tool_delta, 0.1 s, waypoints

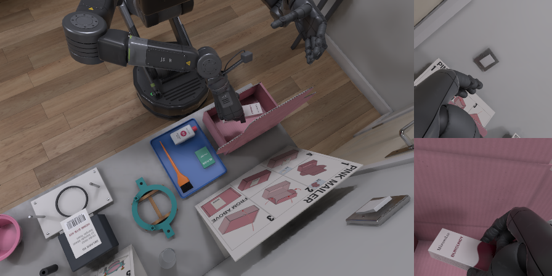R 182 719 325, 45 88 15, 26 3 -97, 22, tips 15 21 124, 15 70 125, 6 45 63, -10 43 56, -22 42 50. L 254 448 400, -64 -6 -77, -77 0 64, 96, tips 15 12 123, 21 -106 124, 4 -106 125, -13 -107 122, -28 -104 102. Base. Camera 851, 9 95 31, 100 -9 0

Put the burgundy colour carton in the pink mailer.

R516499510506500490484t501516497i502484495m500500500r500500500l501500500 L499500500 B500500500
